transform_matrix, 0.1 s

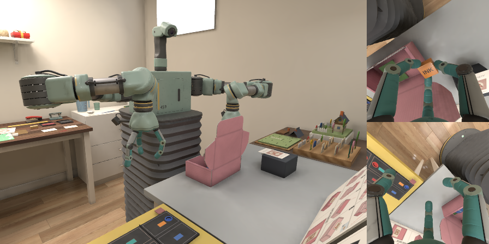R 342 -287 966, -1 0 -100, -32 95 0, 91, tips 0 -78 146, 37 22 147, -32 21 146. L 336 183 916, 0 1 -100, -9 100 1, 33, tips 0 23 145, 22 -12 146, -23 -12 146. Base. Camera 945 -629 1236, -74 63 -22, 64 76 1
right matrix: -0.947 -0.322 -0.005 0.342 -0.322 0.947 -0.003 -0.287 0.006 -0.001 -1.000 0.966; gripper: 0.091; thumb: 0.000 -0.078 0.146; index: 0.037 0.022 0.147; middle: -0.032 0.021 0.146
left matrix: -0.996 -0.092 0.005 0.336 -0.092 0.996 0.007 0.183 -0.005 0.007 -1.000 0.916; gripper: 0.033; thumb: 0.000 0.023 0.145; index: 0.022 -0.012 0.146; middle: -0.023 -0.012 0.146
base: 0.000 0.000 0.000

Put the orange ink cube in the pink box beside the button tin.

right matrix: -0.947 -0.322 -0.004 0.342 -0.322 0.947 -0.001 -0.287 0.004 0.000 -1.000 0.967; thumb: 0.000 -0.079 0.146
left matrix: -0.996 -0.092 0.000 0.343 -0.092 0.996 0.000 0.113 0.000 0.000 -1.000 0.910; gripper: 0.018; thumb: 0.000 0.014 0.141; index: 0.006 -0.006 0.139; middle: -0.007 -0.006 0.139
